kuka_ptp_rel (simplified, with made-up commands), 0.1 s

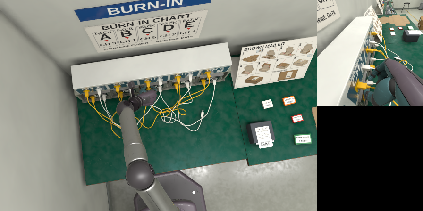R joints -22 51 -12 76 130 -48 -18, 720 20 218, 63 -2 -78, -15 -98 -10, 12, tips 12 29 124, 15 68 126, 7 44 66, -10 41 59, -22 41 53. Torso joints 703. Base. Camera 363 34 1581, 18 -4 -98, -17 -99 0

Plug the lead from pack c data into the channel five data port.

PTP_REL {A1 -1.61, A2 -2.26, A3 -1.19, A4 3.71, A5 -0.44, A6 -0.25, A7 1.80}
GRIP(13.1)
SET_middle({middle_x 0.0, middle_y -1.6, middle_z 2.4})
SET_little({little_x -1.1, little_y 0.6, little_z -1.4})
